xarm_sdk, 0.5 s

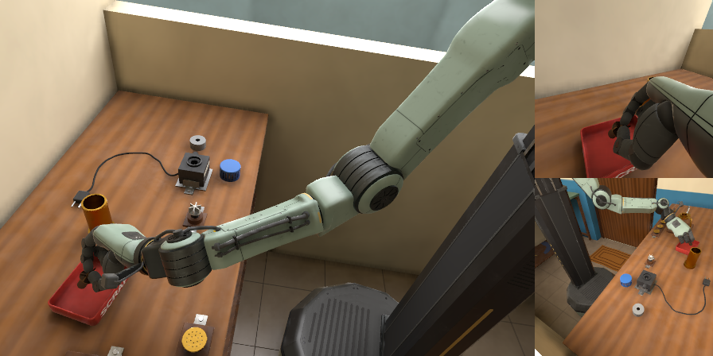R 701 370 55, 47 29 -83, 73 -66 18, 0, tips 23 43 129, 26 65 131, 8 54 76, -13 51 67. Camera 332 671 704, 13 -73 -67, -95 -28 11
arm.set_servo_cartesian([701.2, 369.7, 54.9, 167.5, -31.4, 54.5])
arm.set_gripper_position(0)
arm.move_thumb(22.6, 43.1, 128.6)
arm.move_index(26.0, 64.5, 131.3)
arm.move_middle(8.3, 53.9, 75.5)
arm.move_ring(-13.4, 51.4, 67.4)

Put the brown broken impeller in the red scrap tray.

arm.set_servo_cartesian([700.5, 369.6, 37.1, 167.6, -31.5, 54.5])
arm.set_gripper_position(1)
arm.move_thumb(23.5, 50.3, 125.4)
arm.move_index(26.8, 56.6, 126.8)
arm.move_middle(8.3, 53.1, 76.2)
arm.move_ring(-13.3, 50.6, 68.0)
